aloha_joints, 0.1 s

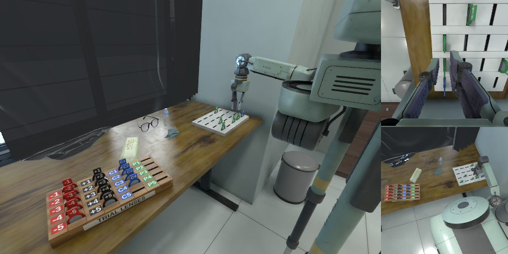R joints 102 98 -81 94 -81 98 -90, 539 -426 112, 0 1 -100, 99 -11 0, 18. Torso joints 580. Base. Camera 237 523 451, 49 -75 -44, -83 -55 2
[1.772, 1.709, -1.421, 1.645, -1.411, 1.712, -1.568, 0.15, 0.580, 0.000, 0.000, 0.000]

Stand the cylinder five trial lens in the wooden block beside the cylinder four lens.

[1.749, 1.706, -1.443, 1.486, -1.445, 1.710, -1.709, 0.15, 0.580, 0.000, 0.000, 0.000]
